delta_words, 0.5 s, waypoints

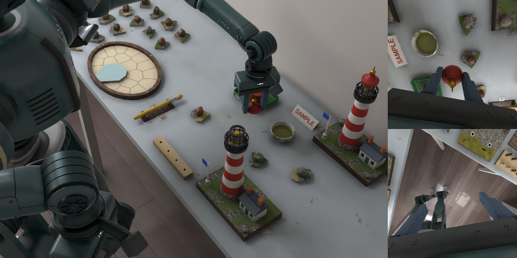R -151 674 345, 0 100 0, -26 0 -97, 110. L 160 943 956, 0 100 0, -97 0 -23, 41. Base. Camera 1850, 0 73 68, 100 1 0

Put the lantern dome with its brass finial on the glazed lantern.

R right 0 L left 37 up 141 near 122 tipaway 0 close 5 B500500500
